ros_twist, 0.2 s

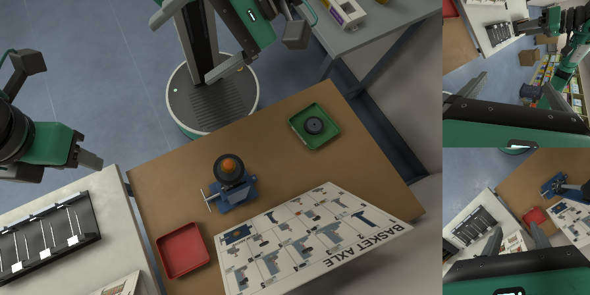R 584 -339 452, 0 -1 -100, 38 92 -1, 55. L 503 -108 515, -5 -88 -47, -35 -42 83, 110. Base. Camera 757 -125 812, -30 4 -95, 34 94 -7

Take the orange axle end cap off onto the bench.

right_twist: {linear: {x: 0.000, y: 0.000, z: 0.000}, angular: {x: 0.00, y: 0.00, z: 0.00}}
right_gripper: {position: 0.055}
left_twist: {linear: {x: -0.031, y: 0.012, z: -0.134}, angular: {x: 0.70, y: -0.69, z: -0.58}}
left_gripper: {position: 0.110}
cmd_vel: {linear: {x: 0.000, y: 0.000}, angular: {z: 0.00}}
